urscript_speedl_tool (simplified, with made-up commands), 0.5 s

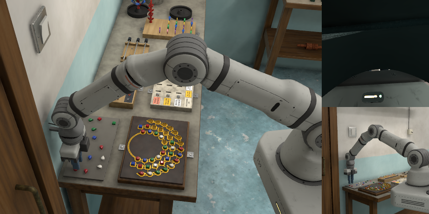R -230 953 704, 0 100 0, 11 0 99, 19. Base. Camera 995, 2 70 71, 100 -3 0

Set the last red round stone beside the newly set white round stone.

speedl(in_tool([0.015, -0.008, 0.012, 0.00, 0.00, 0.00]), a=5)
rq_move(211)
set_base([0.000, 0.000, 0.000])
